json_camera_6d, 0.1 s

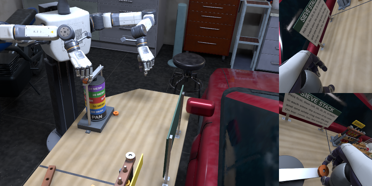R -247 -63 1269, -2 85 53, 68 40 -61, 9, tips 7 29 123, 17 64 125, 7 44 65, -10 41 58, -21 40 53. L 21 -120 1538, -3 85 53, -41 -49 77, 23, tips 15 -21 124, 15 -73 125, 7 -43 74, -10 -40 66, -21 -39 60. Base. Camera 917, 3 -85 -53
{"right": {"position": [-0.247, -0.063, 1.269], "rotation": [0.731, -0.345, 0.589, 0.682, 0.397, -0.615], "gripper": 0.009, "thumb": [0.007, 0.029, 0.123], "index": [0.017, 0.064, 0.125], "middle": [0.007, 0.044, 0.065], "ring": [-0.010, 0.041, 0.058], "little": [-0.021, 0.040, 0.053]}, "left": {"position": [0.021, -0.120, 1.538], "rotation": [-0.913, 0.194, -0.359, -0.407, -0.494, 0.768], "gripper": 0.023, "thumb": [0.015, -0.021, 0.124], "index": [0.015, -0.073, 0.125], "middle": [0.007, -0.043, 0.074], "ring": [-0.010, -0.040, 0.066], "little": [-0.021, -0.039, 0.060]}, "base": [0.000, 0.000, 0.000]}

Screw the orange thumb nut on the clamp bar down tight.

{"right": {"position": [-0.248, -0.063, 1.268], "rotation": [0.885, -0.227, 0.406, 0.465, 0.474, -0.748], "gripper": 0.000, "thumb": [0.023, 0.067, 0.105], "index": [0.023, 0.027, 0.105], "middle": [0.007, 0.044, 0.063], "ring": [-0.010, 0.041, 0.057], "little": [-0.021, 0.041, 0.051]}, "left": {"position": [0.020, -0.120, 1.538], "rotation": [-0.913, 0.195, -0.358, -0.407, -0.493, 0.769], "gripper": 0.022, "thumb": [0.015, -0.020, 0.124], "index": [0.015, -0.073, 0.125], "middle": [0.006, -0.043, 0.074], "ring": [-0.010, -0.040, 0.065], "little": [-0.021, -0.039, 0.060]}, "base": [0.000, 0.000, 0.000]}
